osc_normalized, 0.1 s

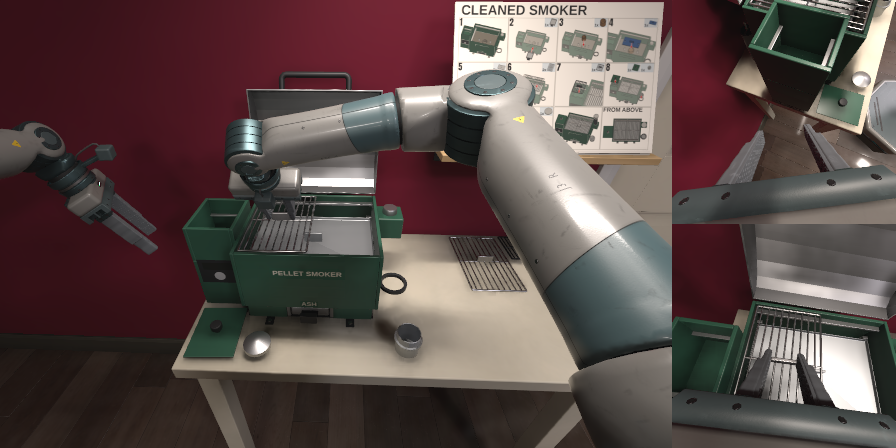R 762 -92 220, 53 -20 -82, -34 -94 1, 43. L 813 206 180, 7 -42 -91, -98 -17 0, 70. Base. Head -18 34. Camera 142 -26 606, 79 -26 -56, -31 -95 0

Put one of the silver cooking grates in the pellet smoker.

[0.001, 0.001, -0.017, 0.000, 0.000, 0.000, 0.48, 0.000, 0.000, 0.000, 0.000, 0.000, 0.000, -0.10, 0.000, 0.000, 0.000, 0.000, 0.000]
